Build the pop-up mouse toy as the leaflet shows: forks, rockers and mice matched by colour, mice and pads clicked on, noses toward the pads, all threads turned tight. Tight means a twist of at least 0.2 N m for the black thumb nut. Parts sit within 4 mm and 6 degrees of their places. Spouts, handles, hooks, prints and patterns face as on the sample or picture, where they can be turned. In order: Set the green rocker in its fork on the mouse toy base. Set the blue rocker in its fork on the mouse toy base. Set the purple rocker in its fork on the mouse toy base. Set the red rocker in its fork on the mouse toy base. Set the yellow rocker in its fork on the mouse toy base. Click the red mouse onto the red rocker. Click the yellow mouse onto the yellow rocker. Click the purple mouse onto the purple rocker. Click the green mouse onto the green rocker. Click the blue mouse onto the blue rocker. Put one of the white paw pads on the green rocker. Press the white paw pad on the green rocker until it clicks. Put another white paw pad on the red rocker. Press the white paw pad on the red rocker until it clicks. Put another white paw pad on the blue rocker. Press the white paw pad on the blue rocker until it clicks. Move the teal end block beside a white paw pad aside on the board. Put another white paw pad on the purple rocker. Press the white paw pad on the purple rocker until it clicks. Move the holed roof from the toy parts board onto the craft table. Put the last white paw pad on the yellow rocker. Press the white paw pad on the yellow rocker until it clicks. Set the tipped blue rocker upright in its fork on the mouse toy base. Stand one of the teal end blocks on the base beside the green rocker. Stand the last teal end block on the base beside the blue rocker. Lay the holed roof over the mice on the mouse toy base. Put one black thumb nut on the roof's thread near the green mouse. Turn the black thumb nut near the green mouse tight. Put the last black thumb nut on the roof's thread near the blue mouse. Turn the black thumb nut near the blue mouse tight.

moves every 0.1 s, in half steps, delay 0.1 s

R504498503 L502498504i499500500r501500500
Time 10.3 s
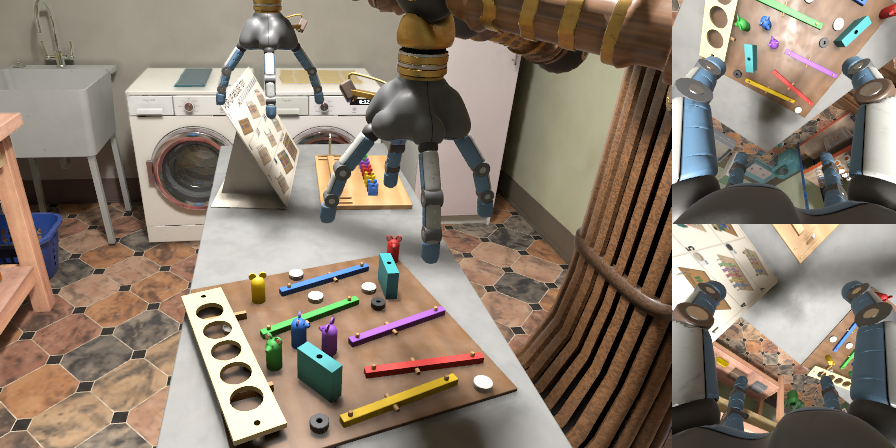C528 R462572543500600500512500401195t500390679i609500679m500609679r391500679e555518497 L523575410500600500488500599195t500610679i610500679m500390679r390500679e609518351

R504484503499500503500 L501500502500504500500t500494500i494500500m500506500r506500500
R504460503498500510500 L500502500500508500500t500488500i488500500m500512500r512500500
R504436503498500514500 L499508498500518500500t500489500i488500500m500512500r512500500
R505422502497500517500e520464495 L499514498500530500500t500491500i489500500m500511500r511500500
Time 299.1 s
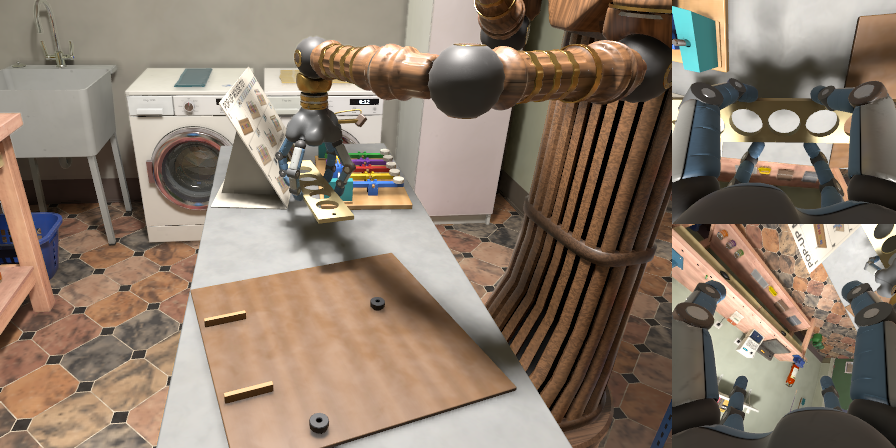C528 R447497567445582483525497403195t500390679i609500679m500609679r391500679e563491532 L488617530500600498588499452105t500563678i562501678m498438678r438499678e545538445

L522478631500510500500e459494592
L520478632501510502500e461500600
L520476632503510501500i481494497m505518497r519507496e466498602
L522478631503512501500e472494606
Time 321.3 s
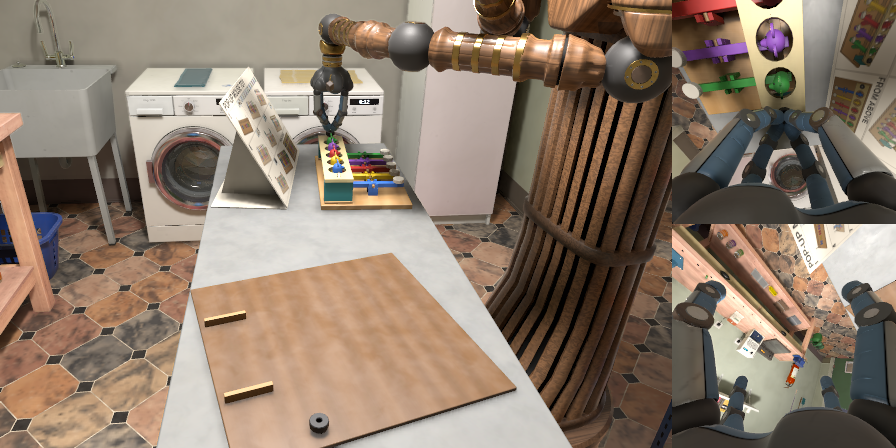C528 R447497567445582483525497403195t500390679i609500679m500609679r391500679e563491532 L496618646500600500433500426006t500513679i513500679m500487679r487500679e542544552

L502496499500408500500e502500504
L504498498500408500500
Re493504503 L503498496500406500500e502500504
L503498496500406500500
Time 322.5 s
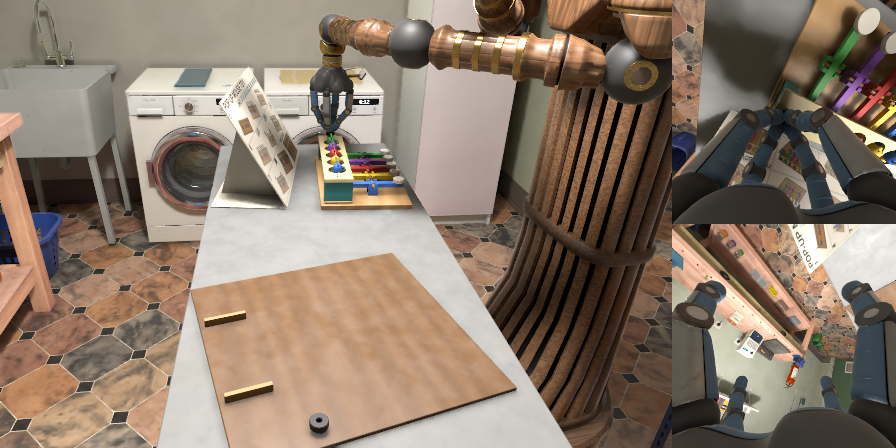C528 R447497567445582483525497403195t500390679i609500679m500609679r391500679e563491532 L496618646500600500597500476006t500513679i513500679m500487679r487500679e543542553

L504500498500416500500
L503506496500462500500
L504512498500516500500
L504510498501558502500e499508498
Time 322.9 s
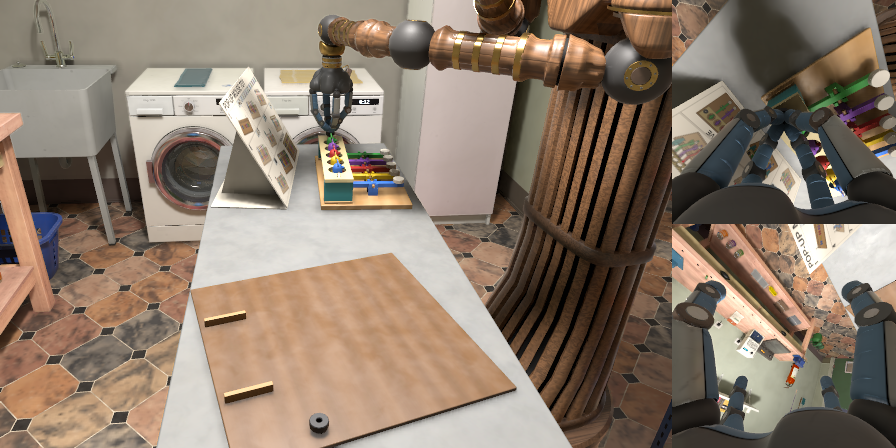C528 R447497567445582483525497403195t500390679i609500679m500609679r391500679e563491533 L496619646500600500597500526006t500513679i512500679m500487679r487500679e543543553

L504510498500584500500e500506500
L504510498499594498500r501500500e501508502
L504510498499594498500i499500500e501510502
L504510498500594500500i499501500r502499500e499510503
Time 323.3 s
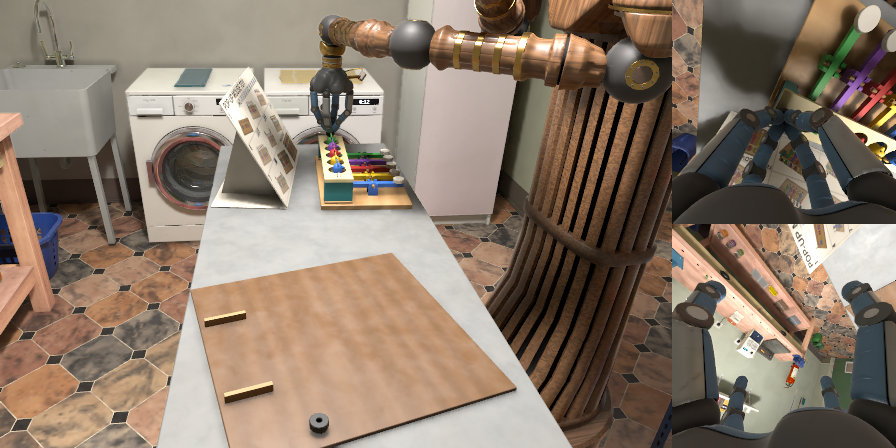C528 R447497567445582483525497403195t500390679i609500679m500609679r391500679e563491532 L496619646500600500594500466006t500513679i512500679m499487679r487500679e543543553

L504510498500596500500e501510502
L504510498500596500500e502510504
L504510500499596498500r502499499e502510504
L504510500499596498500i499501499e502508504
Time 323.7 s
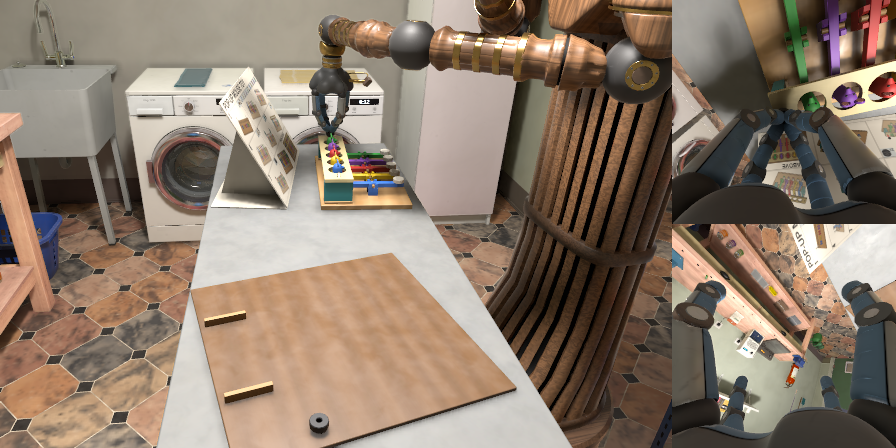C528 R447497567445582483525497403195t500390679i609500679m500609679r391500679e563491532 L496619646500600500548500413006t500513679i512500679m500487679r488500679e542543553

L506510499500596500500
L505510497500596500500
L505510497500596500500i499500500
Re495500503 L505510497500594500500e503506505
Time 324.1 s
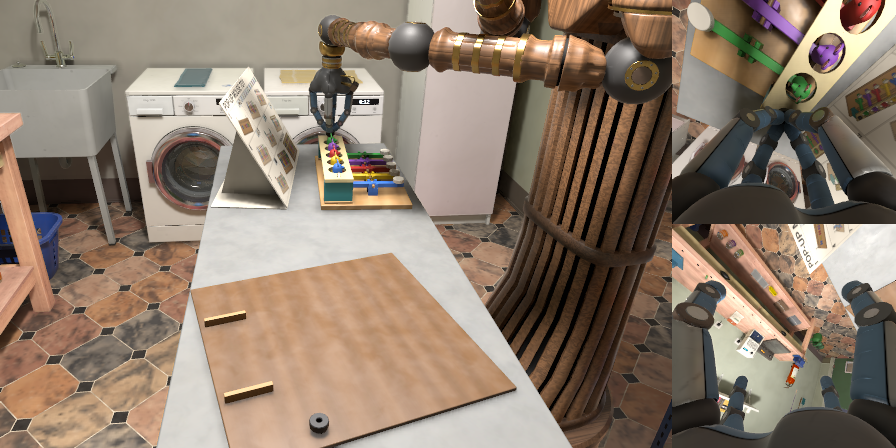C528 R447497567445582483525497403195t500390679i609500679m500609679r391500679e563491533 L496619646500600501478500402006t500513679i512500679m500488679r488501679e542544552

L505508497497594499500e505500506
L505510497498596501500m501501500r502498499
L505510497500596500500
L505510497500596500500m501501500
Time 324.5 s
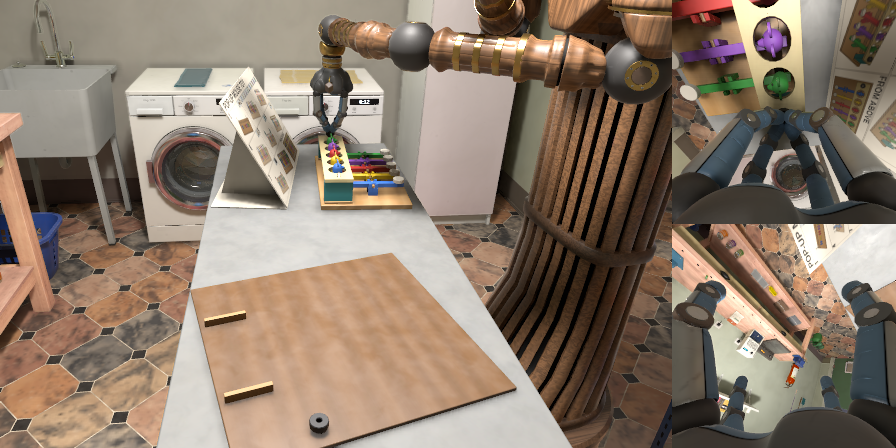C528 R447497567445582483525497403195t500390679i609500679m500609679r391500679e563491533 L496619646500600500425500433006t500513679i512500679m499488679r488501679e542544553

L505510497500596500500r501499500e500506504
L504510498498596501500e502502510
L504510498498596501500m502501500e503506507
L504510498500594500500e501510502
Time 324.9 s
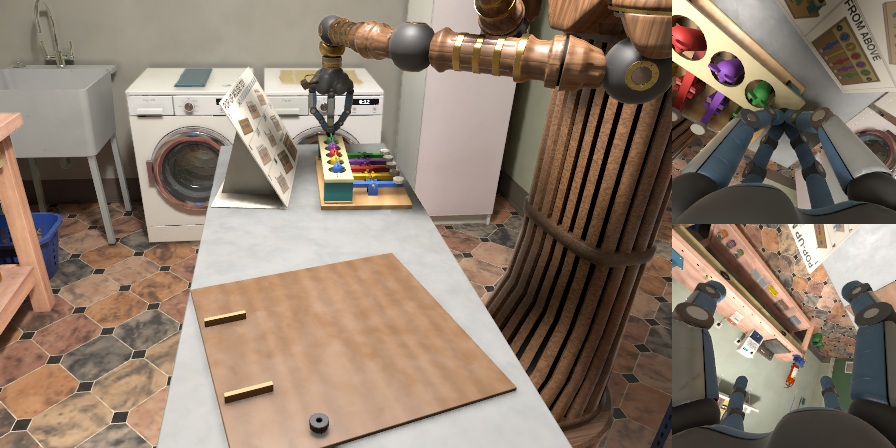C528 R447497567445582483525497403195t500390679i609500679m500609679r391500679e563491533 L496619646500600500400500508005t500513679i512500679m500488679r488501679e543544553

L504510498500594500500m501501500r500499500e501510497
L505510496500590500500e499512498
L504510498500556500500e501510502
L504510498500520500500r500499500
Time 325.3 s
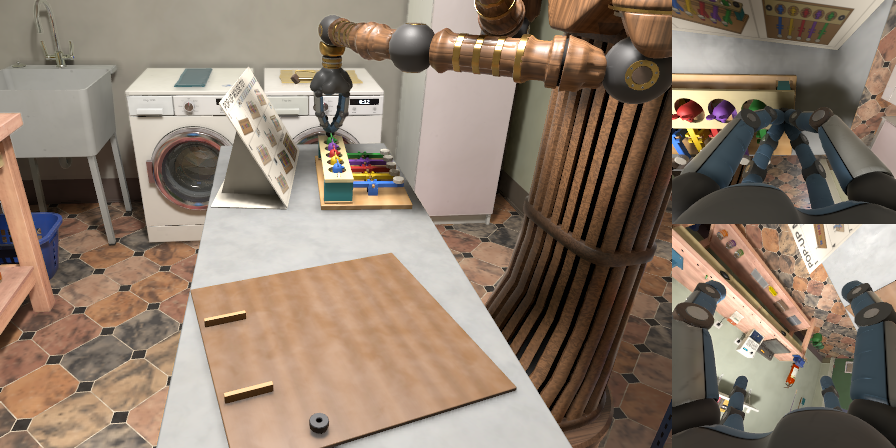C528 R447497567445582483525497403195t500390679i609500679m500609679r391500679e563491532 L496619646500600500426500567005t500513679i512500679m500488679r488501679e543544553

hold
hold
L504502498500486500500
L504494498500466500500i499499500m502500500
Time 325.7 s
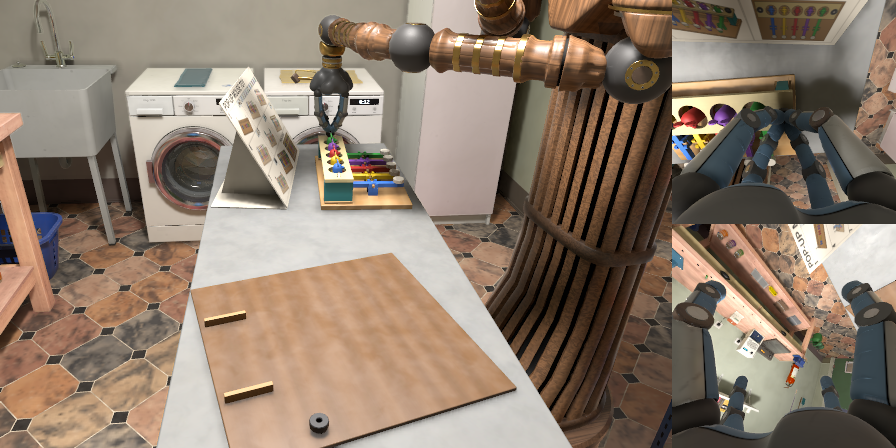C528 R447497567445582483525497403195t500390679i609500679m500609679r391500679e563491532 L496619646500600500427500569005t500513679i512501679m500488679r488501679e543544553

L504494498500440500500m501500500
L504496498500418500500i499500499m500501499e500496500
L503498496500408500500i499500499
L504496498500408500500m500501499
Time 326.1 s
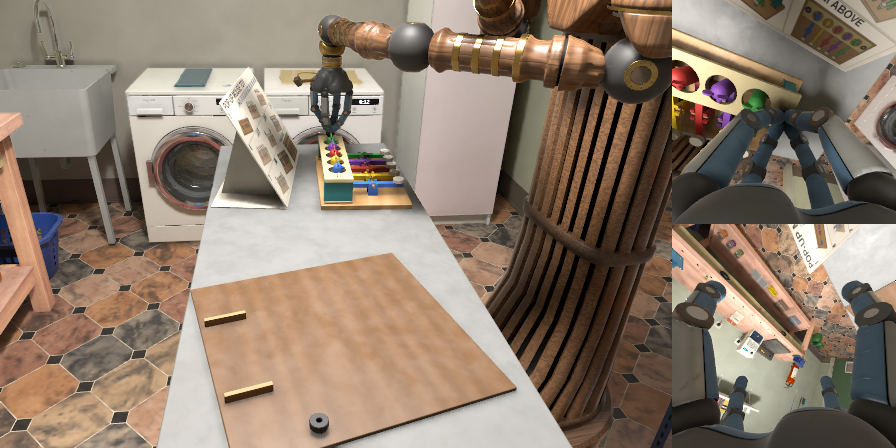C528 R447497567445582483525497403195t500390679i609500679m500609679r391500679e563491532 L496619646500600500403500524006t500513679i513500679m500487680r487500679e543544553

L504498498500408500500e501500502
L504498498501406502500
L504498498500406500500
L504498498500408500500e503502505
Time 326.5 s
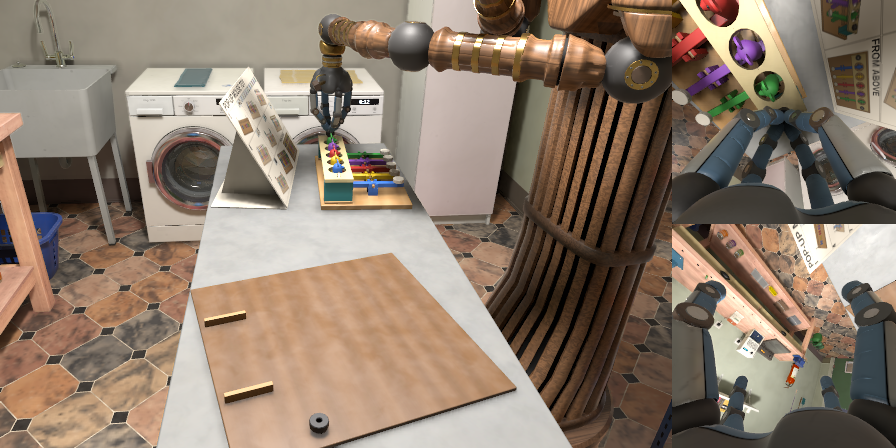C528 R447497567445582483525497403195t500390679i609500679m500609679r391500679e563491532 L496619646500600500411500454006t500513679i513500679m500487679r487500679e542543552

Re488506503 L504498498500408500500
L504498498500408500500e502500504
L504500498500408500500
L502496499500406500500e502498504
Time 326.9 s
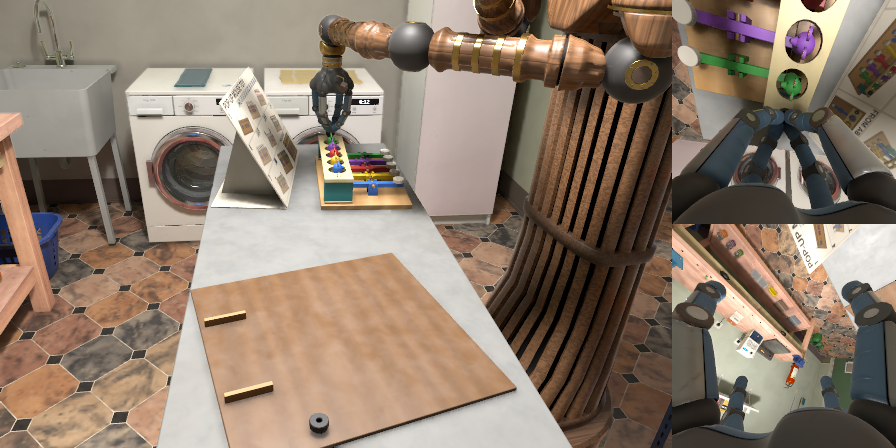C528 R447497567445582483525497403195t500390679i609500679m500609679r391500679e563491532 L496619646500600500462500407006t500513679i513500679m500487679r487500679e542544552

L504498498500406500500
L503498496500408500500
Re494502505 L503498496500408500500e502500504
L503498496500406500500
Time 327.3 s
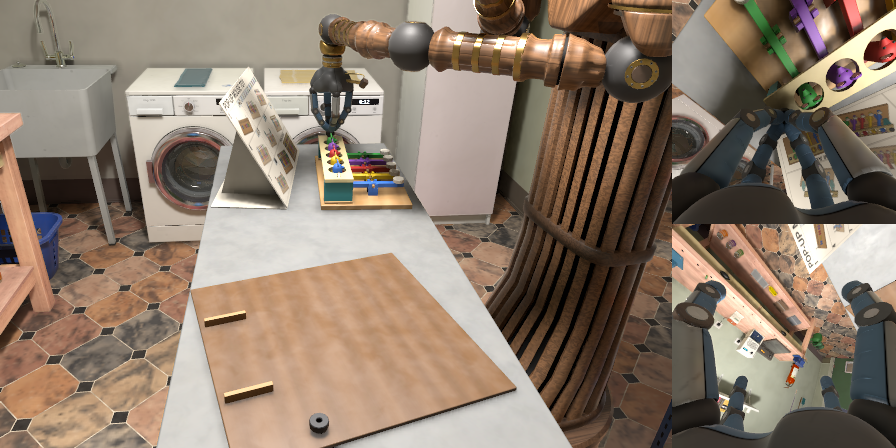C528 R447497567445582483525497403195t500390679i609500679m500609679r391500679e563491532 L496619646500600500533500406006t500513679i513500679m500487679r487500679e542543553

L502496499500406500500
Re493500503 L502498499500408500500e502498504
L504498498500408500500
L504496498500408500500
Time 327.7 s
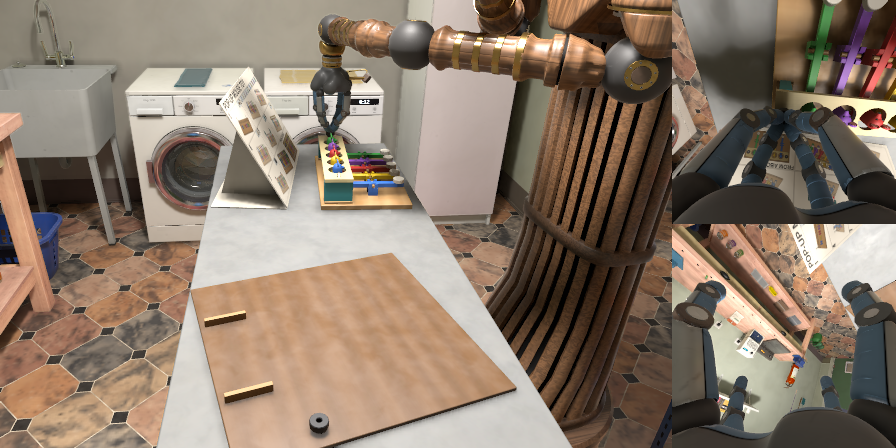C528 R447497567445582483525497403195t500390679i609500679m500609679r391500679e563491532 L496619646500600500587500451006t500513679i513500679m500487679r487500679e543543553

Re495502503 L503498496501408502500e500500500
L503498496501406502500
L504498498500416500500
L504508498500462500500
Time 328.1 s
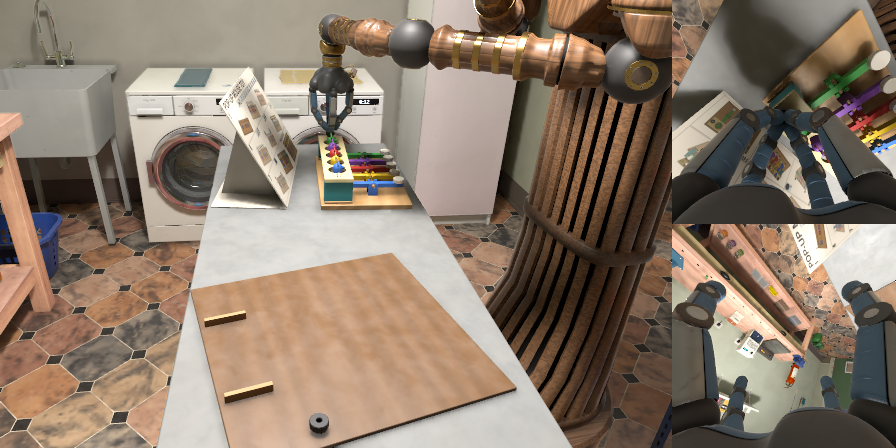C528 R447497567445582483525497403195t500390679i609500679m500609679r391500679e563491532 L496618646500600500599500512006t500513679i513500679m500487679r487500679e542542553

L502512499500516500500e501506502
Re488506503 L504510498500558500500e501504502
L504510498500584500500e501508502
L502510499500594500500e501510502
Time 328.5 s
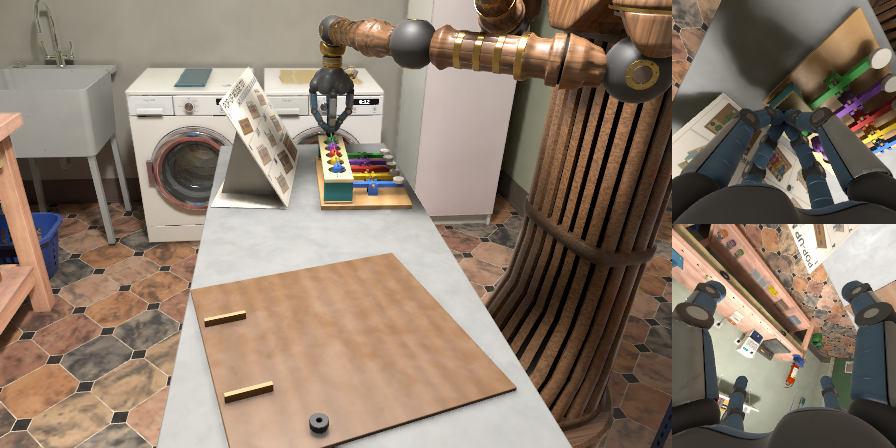C528 R447497567445582483525497403195t500390679i609500679m500609679r391500679e563491532 L496619646500600500600500501006t500513679i512500679m500487679r488500679e543542553

L502510499500596500500m500502500e501510502
L504510498500596500500m500501500e499510503
L504510498499596498500i499500500r501499500e501510502
L504510498499596498500e502510504
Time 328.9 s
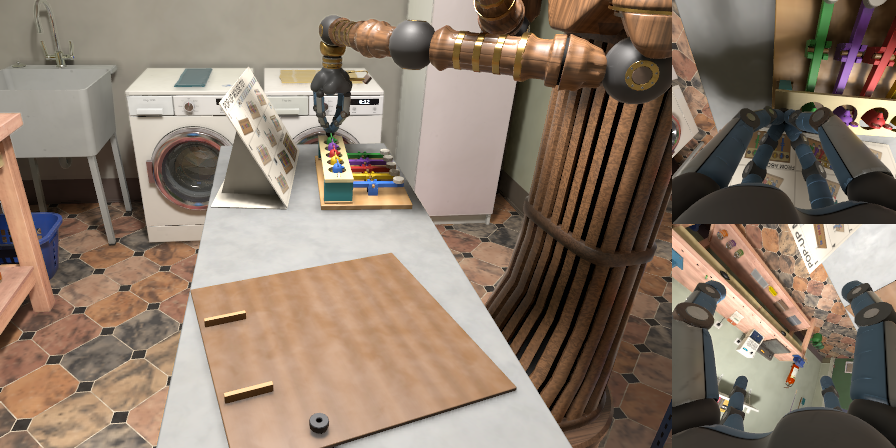C528 R447497567445582483525497403195t500390679i609500679m500609679r391500679e563491532 L496619646499600500576500435005t500513679i512500679m500488679r488501679e543543553

L504510500500594500500e500510504
L504510500500594500500r502498500e501510502
L504510500499596498500r502498499e502508504
L504510500499596498500
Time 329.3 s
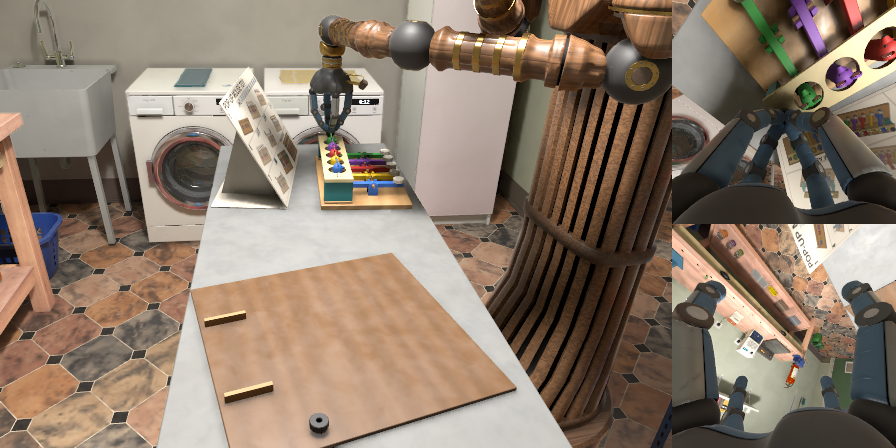C528 R447497567445582483525497403195t500390679i609500679m500609679r391500679e563491533 L496619646500600500515500401005t500513679i512500679m500488679r488501679e542543553

L506510499500596500500
L505510497500596500500
L505510497500596500500r502498499e499508503
L505510497500596500500m501501500e500504504
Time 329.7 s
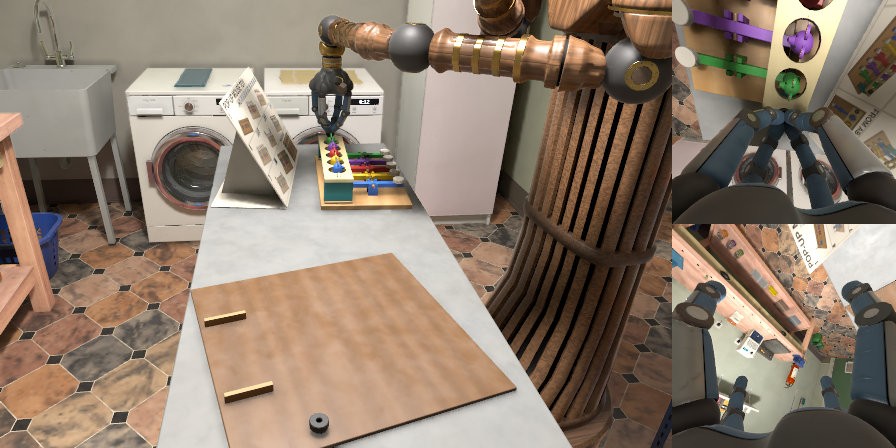C528 R447497567445582483525497403195t500390679i609500679m500609679r391500679e563491532 L496619646500600500446500416005t500513679i512500679m499488679r488501679e542544553

L505510497498596501500i500499500e502504504
L505510497498594501500
L505510497500594500500
L504510498500596500500m502500500r501498500
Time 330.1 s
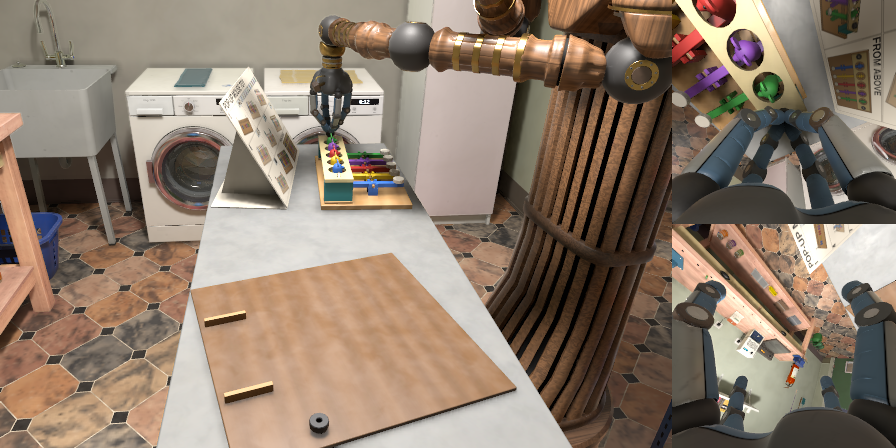C528 R447497567445582483525497403195t500390679i609500679m500609679r391500679e563491532 L496619646500600500404500472005t500513679i512501679m499489679r488501679e543544553

L504510498500596500500r501499500e501504506
L504510498500596500500
L505510497500596500500r500499500
L505510497500588500500
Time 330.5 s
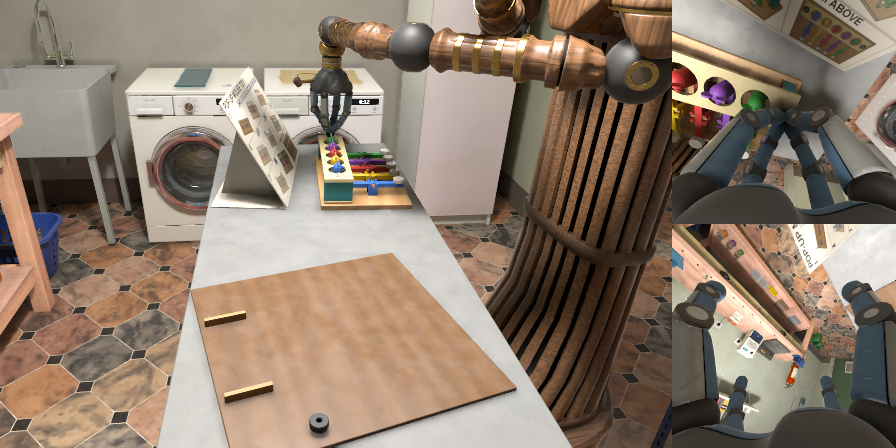C528 R447497567445582483525497403195t500390679i609500679m500609679r391500679e563491532 L496619646500600500406500534005t500513679i512500679m500488679r488501679e543544553

L505510497500556500500i499498500m501500500
hold
Lr500499500
hold
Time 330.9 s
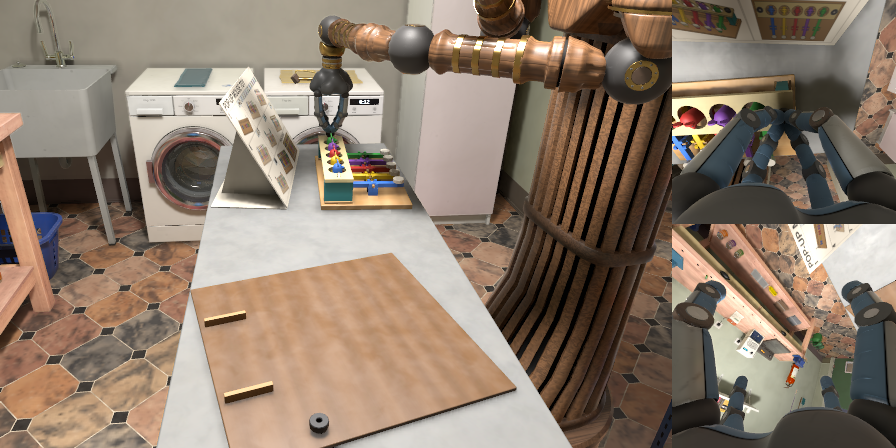C528 R447497567445582483525497403195t500390679i609500679m500609679r391500679e563491533 L496620646500600500428500570005t500513679i512500679m499488679r488501679e542545553

L504508498500498500500
L504502498500486500500e501496502
L505494497500468500500
L505494497500442500500
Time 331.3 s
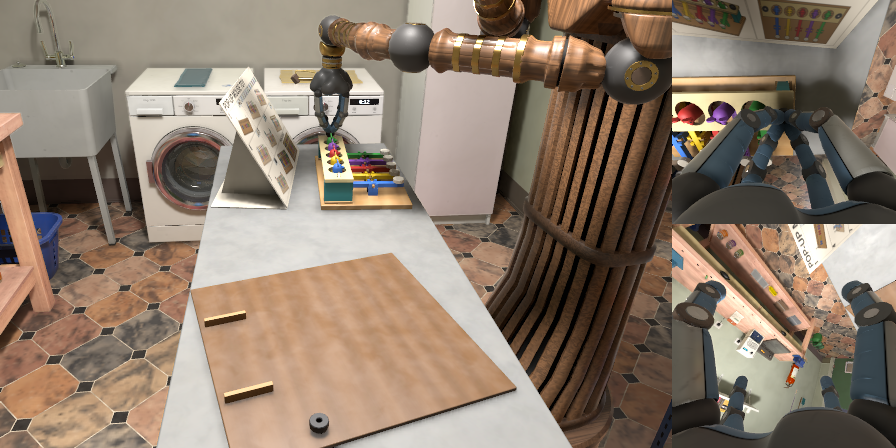C528 R447497567445582483525497403195t500390679i609500679m500609679r391500679e563492532 L496619646500600500425500566005t500513679i512500679m500488679r488500679e543544553

L503496496500420500500i499500500
L503498496500410500500e501500506
L504496498500406500500
L504496500500406500500i499500499m500501499
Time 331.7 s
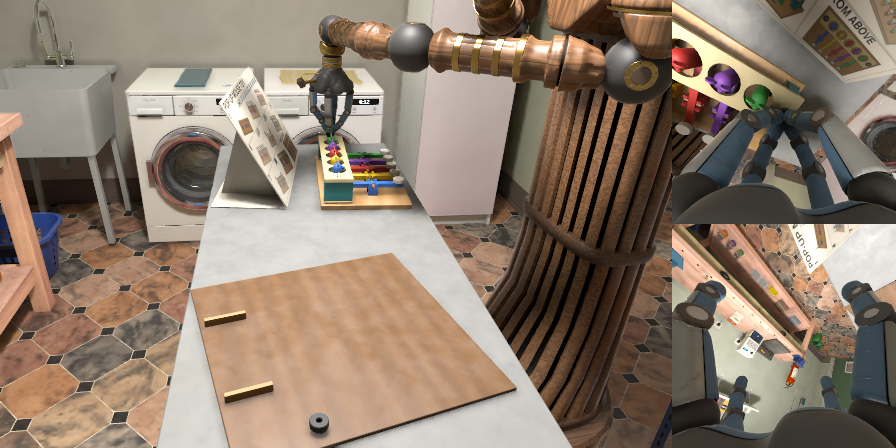C528 R447497567445582483525497403195t500390679i609500679m500609679r391500679e563491532 L496619646500600500400500507006t500513679i513500680m500487680r487500679e542544552

L504500498500408500500e502500504
L502500499500408500500
L501498497500406500500
L504498498500406500500e501500502
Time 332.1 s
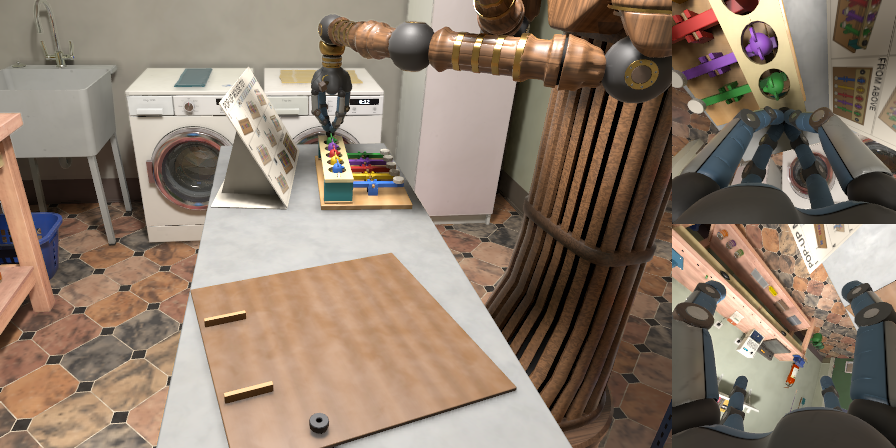C528 R447497567445582483525497403195t500390679i609500679m500609679r391500679e563491532 L496619646500600500420500440006t500513679i513500679m500487679r487500679e543543553

L504496498500408500500t500499500
L504496498500408500500
Re493504503 L503500496500406500500e501500502
L503500496500406500500
